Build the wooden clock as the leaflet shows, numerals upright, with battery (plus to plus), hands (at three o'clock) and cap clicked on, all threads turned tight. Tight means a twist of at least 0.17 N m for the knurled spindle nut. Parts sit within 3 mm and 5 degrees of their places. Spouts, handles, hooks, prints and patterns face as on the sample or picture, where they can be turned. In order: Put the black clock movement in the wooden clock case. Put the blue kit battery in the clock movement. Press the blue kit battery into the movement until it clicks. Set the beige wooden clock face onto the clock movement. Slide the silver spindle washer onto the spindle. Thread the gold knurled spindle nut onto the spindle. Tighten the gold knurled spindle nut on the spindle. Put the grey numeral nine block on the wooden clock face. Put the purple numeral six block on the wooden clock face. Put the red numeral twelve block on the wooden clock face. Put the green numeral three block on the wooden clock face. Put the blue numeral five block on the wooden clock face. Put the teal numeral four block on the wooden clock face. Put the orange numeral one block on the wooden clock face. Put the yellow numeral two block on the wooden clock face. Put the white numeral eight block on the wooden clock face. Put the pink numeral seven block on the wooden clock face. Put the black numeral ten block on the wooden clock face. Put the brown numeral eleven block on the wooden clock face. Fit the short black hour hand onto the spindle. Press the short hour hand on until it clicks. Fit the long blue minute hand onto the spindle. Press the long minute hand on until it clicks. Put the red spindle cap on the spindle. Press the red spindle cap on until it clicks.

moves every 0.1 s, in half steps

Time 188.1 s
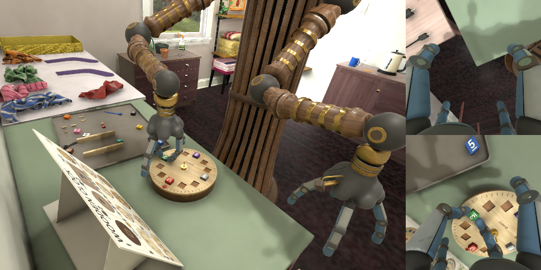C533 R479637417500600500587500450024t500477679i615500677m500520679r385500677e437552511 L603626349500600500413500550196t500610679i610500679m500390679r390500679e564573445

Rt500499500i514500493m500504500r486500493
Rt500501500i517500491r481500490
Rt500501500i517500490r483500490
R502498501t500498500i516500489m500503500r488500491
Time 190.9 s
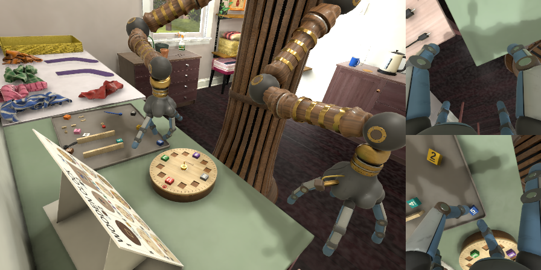C533 R468638454500600500587500450033t500474679i643500660m500526679r354500657e428552549 L603625350500600500413500550196t500610679i610500679m500390679r390500679e564573445

R500518500500476500500
R501524498498482499500
R500526500
R502522501500498500500
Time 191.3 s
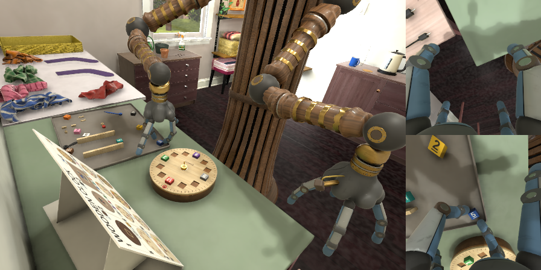C533 R468643454500600500592500460033t500474679i643500660m500527679r354500657e428552548 L603625350500600500413500550196t500610679i610500679m500390679r390500679e564573445

R502516501
R503510500
R504504501
R503500502
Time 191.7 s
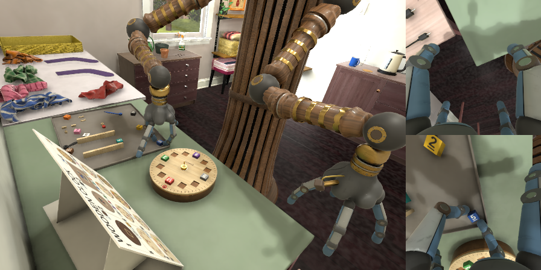C533 R468645453500600500592500460033t500474679i643500660m500527679r354500657e428553547 L603625350500600500413500550196t500610679i610500679m500390679r390500679e564573445

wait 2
Rt500502500i503500497m500498500
Rt500505500m500495500
hold
Rt500505500i503500497m500495500
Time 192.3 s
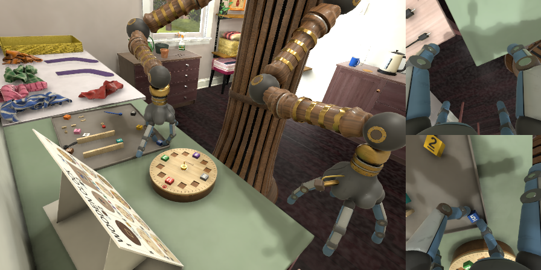C533 R468645454500600500592500460026t500478679i643500660m500523679r354500657e428553548 L603625350500600500413500550196t500610679i610500679m500390679r390500679e564573445

Rt500505500m500495500
Rt500505500m500495500
Rt500501499m500498499
Rt500503497i502500498m500494496r503500502
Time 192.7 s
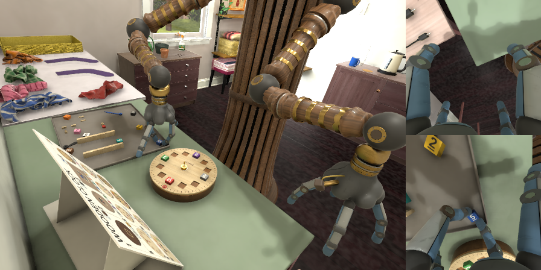C533 R468645454500600500592500460020t500481679i642500661m500521680r354500657e428553548 L603625350500600500413500550196t500610679i610500679m500390679r390500679e564573445

Rt500506496i499500501m500489494r507500506
Rt500508496i495500504m500488494r508500506
Ri493500506r508500506
Ri492500506r508500506
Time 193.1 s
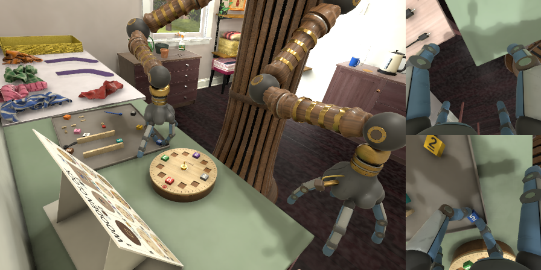C533 R468645454500600500592500460018t500481678i638500665m500519678r362500664e428553548 L603625350500600500413500550196t500610679i610500679m500390679r390500679e564573445

Ri493500505r508500505
Rr508500505
Ri499500501r508500505
Rr508500505
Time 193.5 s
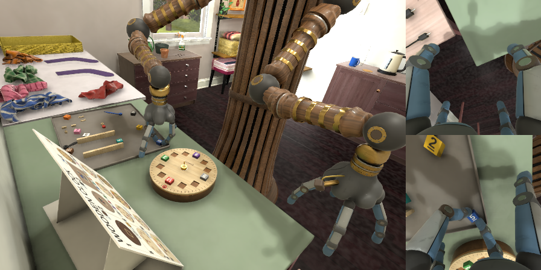C533 R468645454500600500592500460018t500481678i628500672m500519678r371500670e428553548 L603625350500600500413500550196t500610679i610500679m500390679r390500679e564573445

R503494500i501500499r508500505
R503486500500498500500r509500504
R508466496500490500500i499500500r508500504
R517448488499478502500i497500502
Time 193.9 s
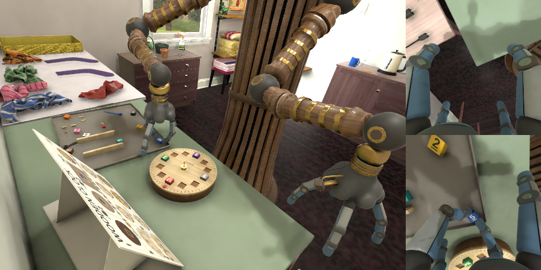C533 R468642453500600500593500463018t500481678i628500671m500519678r382500676e427551547 L603625350500600500413500550196t500610679i610500679m500390679r390500679e564573445

R528438477499456502500i495500503
R541436466500436500500
R549448457500424500500
R555466452500416500500
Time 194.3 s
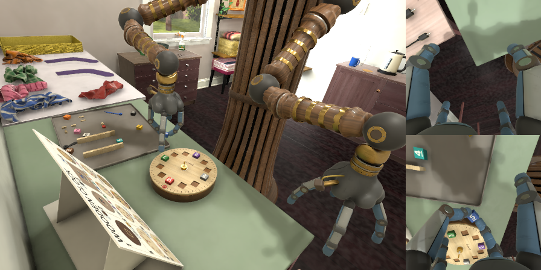C533 R476629446500600499600500508018t500481678i624500674m500519678r384500677e424541534 L603625350500600500413500550196t500610679i610500679m500390679r390500679e564573445

R555484452500414500500e504452404
R557496453500414500500
R556504455500414500500
R553510455500416500500
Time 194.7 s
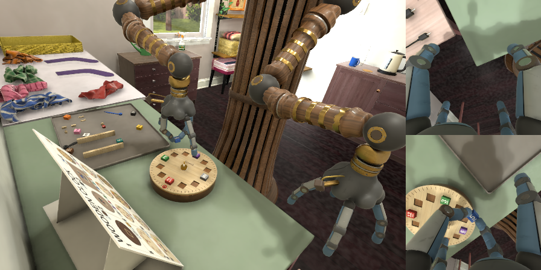C533 R489628435500600500573500569018t500481678i624500674m500519678r384500677e426532513 L603626349500600500413500550196t500610679i610500679m500390679r390500679e564573445

R545514462498428499500
R538516471498444499500
R522512484498464499500
R511506493498484499500
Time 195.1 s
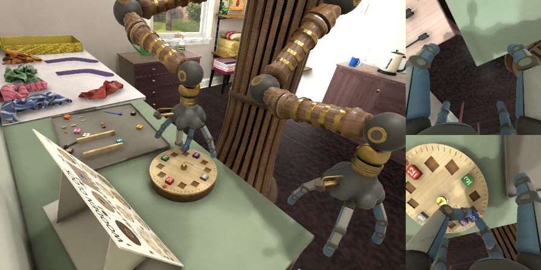C533 R497631428500600500536500593018t500481678i624500674m500519678r384500677e431529502 L603626349500600500413500550196t500610679i610500679m500390679r390500679e564573445

R504500498500494500500
Ri499500500m498490494
hold
Ri498500501
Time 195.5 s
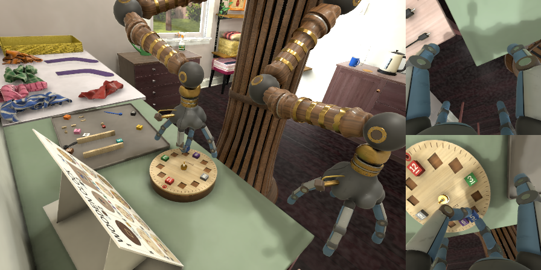C533 R497631427500600500533500594018t500481678i622500674m499519678r384500677e431529501 L603626350500600500413500550196t500610679i610500679m500390679r390500679e564573445

Ri497500501
hold
hold
Ri496500502m500490495
hold
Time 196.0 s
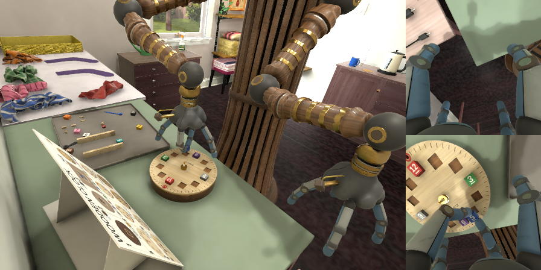C533 R497631427500600500533500594018t500481678i619500676m499519678r384500677e431529501 L603626350500600500413500550196t500610679i610500679m500390679r390500679e564573445

hold
R502502504
R501506506
R502510504
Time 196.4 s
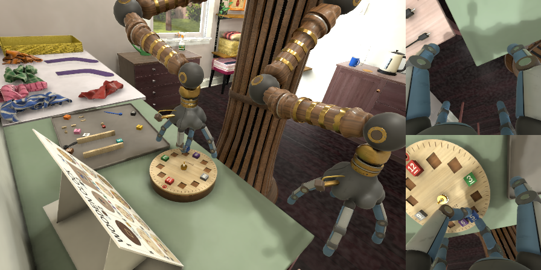C533 R497632428500600500533500594018t500481678i616500677m500519678r384500677e431530501 L603626349500600500413500550196t500610679i610500679m500390679r390500679e564573445

R500514503
R500516503498500499500
R502514501
R502510501
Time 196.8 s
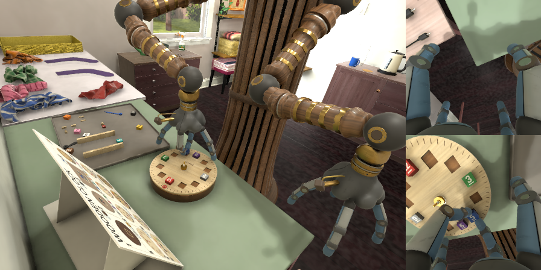C533 R497636428501600500533500594018t500481678i616500677m500519678r384500677e431532502 L603626350500600500413500550196t500610679i610500679m500390679r390500679e564573445

R502506501
hold
hold
hold
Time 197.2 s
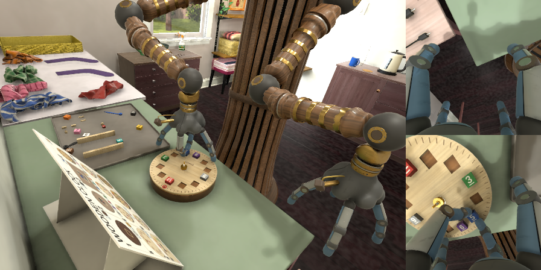C533 R497637428501600500533500594018t500481678i616500677m500519678r384500677e432533502 L603626349500600500413500550196t500610679i610500679m500390679r390500679e564573445

R500500503t500504498m500495498
R500502503t500501500m500499500
Rt500499500m500501500
Rt500498500m500502500
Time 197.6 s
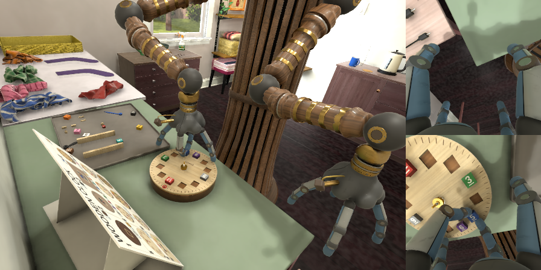C533 R497637428500600500533500594020t500481679i616500677m500521679r384500677e432533502 L603625350500600500413500550196t500610679i610500679m500390679r390500679e564573445

R502498501t500497500
R502494501t500497500m500502500
hold
Rt500498500i514500493m500502500r486500493
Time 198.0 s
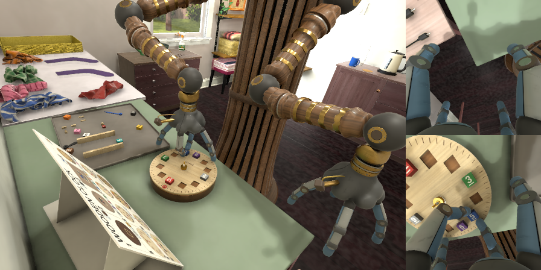C533 R497636428501600500533500594025t500477678i616500677m500522678r384500677e431532502 L603626349500600500413500550196t500610679i610500679m500390679r390500679e564573445

R502498501t500498500i520500488r483500491
Ri521500487m500502500r480500487
Rt500497500i517500488m500503500r485500489
R500492503i511500491r487500490
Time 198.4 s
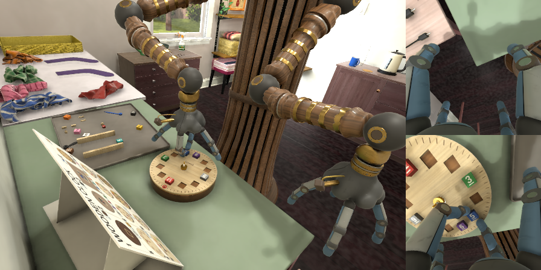C533 R497636428501600500533500594029t500475678i639500664m500525678r364500665e432532502 L603626350500600500413500550196t500610679i610500679m500390679r390500679e564573445

R495484504i507500494
R477478507500504500500r495500496
R455478516500508500500e479480527
R425486525500512500500i501500499e469478549
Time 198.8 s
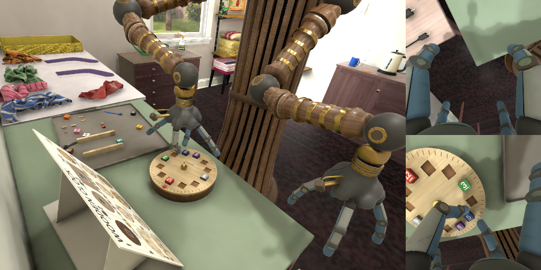C533 R491632429500600500536500593033t500473678i646500658m500526678r355500659e428529506 L603626349500600500413500550196t500610679i610500679m500390679r390500679e564573445

R399494533500514500500r499500499e464482569
R382498537500518500500e464484579
R378500539500518500500
R378500539500518500500
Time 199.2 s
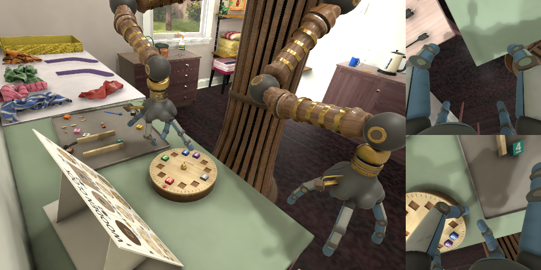C533 R466632437501600499548500588033t500473678i646500658m500526678r354500658e420525524 L603625350500600500413500550196t500610679i610500679m500390679r390500679e564573445

R378500539502518501500
R379504538502518501500e485488562
R383510536500518500500e489492553
R400516531499516502500
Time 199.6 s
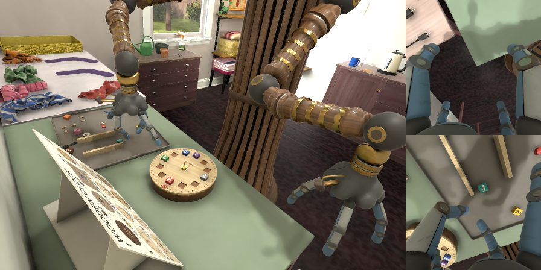C533 R439634446501600500559499580033t500473678i646500658m500526678r354500658e416523540 L603625350500600500413500550196t500610679i610500679m500390679r390500679e564573444

R422516525500512503500
R452510516500508503500
R479504507
R495502504
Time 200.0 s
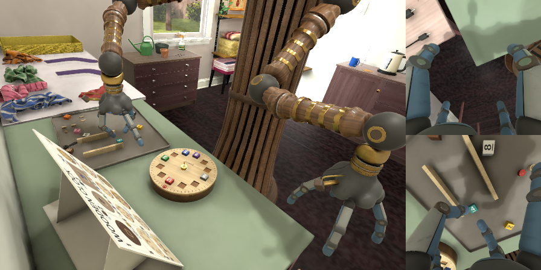C533 R426637450501600500565500576033t500473678i646500658m500526678r354500658e416524545 L603625350500600500413500550196t500610679i610500679m500390679r390500679e564573444

hold
hold
hold
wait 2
R506496499
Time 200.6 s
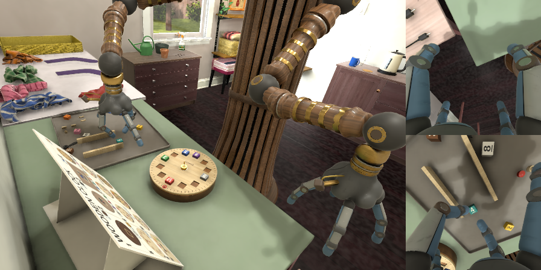C533 R426637450500600500565500576033t500473678i646500658m500526678r354500658e416524545 L603625350500600500413500550196t500610679i610500679m500390679r390500679e564573444

hold
hold
hold
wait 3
R502502501500502500500
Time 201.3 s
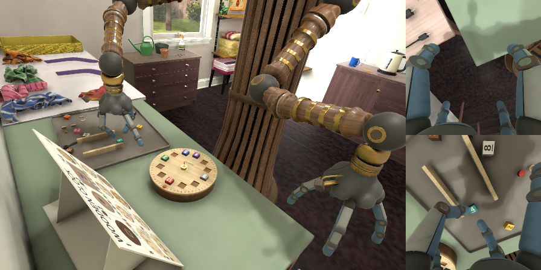C533 R426637450500600500565500576033t500473678i646500658m500526678r354500658e416524545 L603625350500600500413500550196t500610679i610500679m500390679r390500679e564573444

R502510501500504500500
R502518501500504500500
R502524501
R502524501500502500500
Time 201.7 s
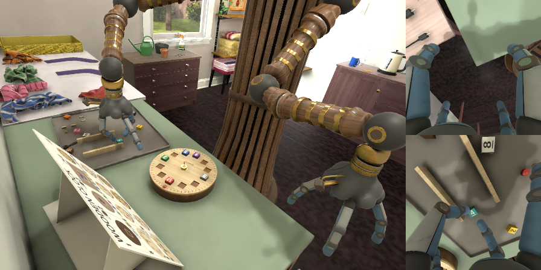C533 R426642450500600500566500575033t500473678i646500658m500526678r354500658e417526544 L603625350500600500413500550196t500610679i610500679m500390679r390500679e564573444

R504522501
R504518501
R502510501
R502502501
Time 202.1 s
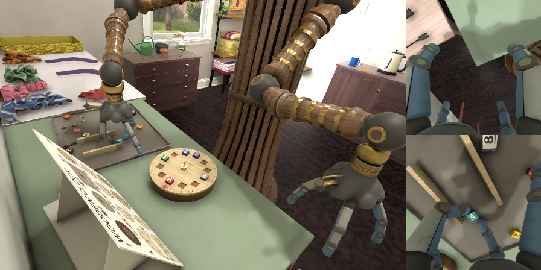C533 R426645450501600500567500574033t500473678i646500658m500526678r354500658e418529544 L603625350500600500413500550196t500610679i610500679m500390679r390500679e564573444

hold
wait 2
Rt500504501m500496501
hold
Rt500505500m500495500
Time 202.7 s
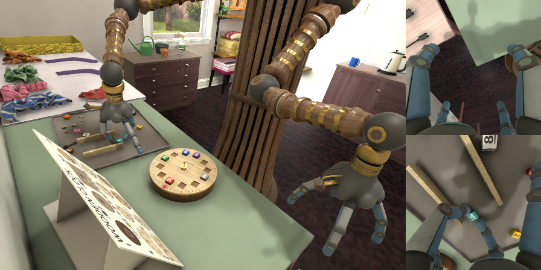C533 R426645450501600500567500574027t500477679i646500658m500523679r354500658e418529544 L603625350500600500413500550196t500610679i610500679m500390679r390500679e564573444

Rt500506500m500494500
Rt500506500m500494500
Rt500505500m500494500
Rt500502498i499500501m500495497r501500501
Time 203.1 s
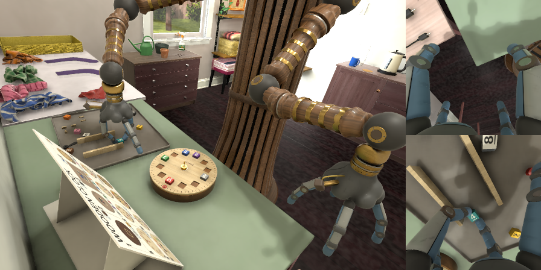C533 R426645450501600500567500574020t500481680i646500658m500520681r354500658e418529544 L603625350500600500413500550196t500610679i610500679m500390679r390500679e564573444

Rt500505496i494500505m500491494r505500505
Rt500508494i493500506m500487491r508500506
Ri492500506m500489493r508500506
Rt500509495i492500506m500489494r508500506
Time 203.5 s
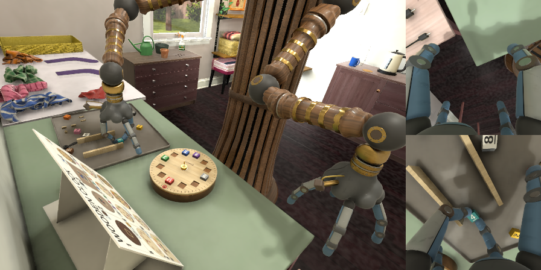C533 R426645450501600500567500574018t500481678i638500664m500519678r363500664e418529544 L603625350500600500413500550196t500610679i610500679m500390679r390500679e564573444

Rt500509496i492500506r508500506
Ri492500505r508500505
Ri492500505r508500505
Ri492500505r508500505
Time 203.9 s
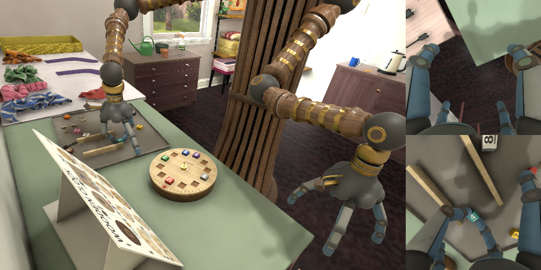C533 R426645450501600500567500574018t500481679i628500670m500519678r372500671e418529544 L603625350500600500413500550196t500610679i610500679m500390679r390500679e564573444

R502496501i492500505r508500505e500496487
R502490501i491500505m499488495r509500505
R503472500
R508452499
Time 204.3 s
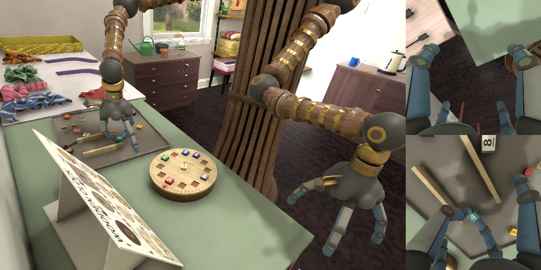C533 R426641449500600500567500574018t500482679i619500676m500519679r381500676e417527544 L603625350500600500413500550196t500610679i610500679m500390679r390500679e564573444

R521440493500496500500t500508496i496500502m498487493r503500501
R542438485502492501500
R572450473502488501500e498476460
R602470460500482500500e505490438
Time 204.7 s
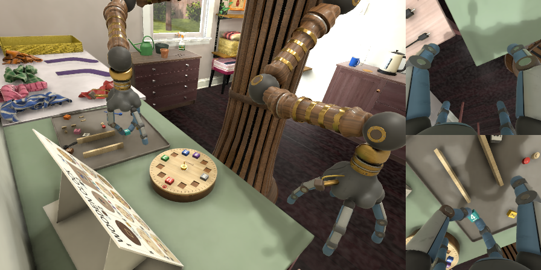C533 R438630445500600500561501579018t500481679i616500677m500519679r384500677e416521541 L603625350500600500413500550196t500610679i610500679m500390679r390500679e564573444

R620486454501478498500e513506424
R629496451501476498500e522514410
R631502450500476500500
R629504451500476500500
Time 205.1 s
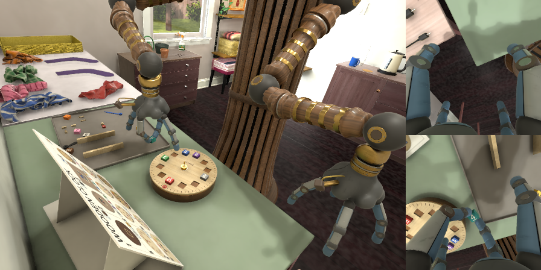C533 R466629433500600500545500589018t500481679i616500677m499519679r384500677e420522522 L603625349500600500413500550196t500610679i610500679m500390679r390500679e564573444

R617506457500480500500
R602508463498482499500e537518423
R574506474498486499500
R541504486498492499500
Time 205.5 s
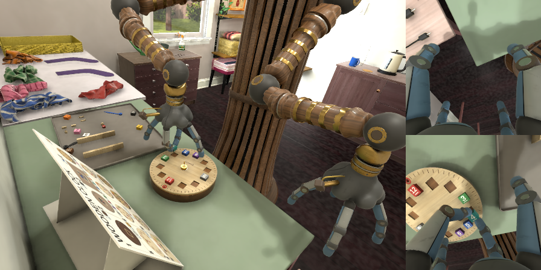C533 R486631426500600500534500594018t500481679i616500677m499519679r384500677e427526506 L603626349500600500413500550196t500610679i610500679m500390679r390500679e564573445

R518502494
hold
hold
hold
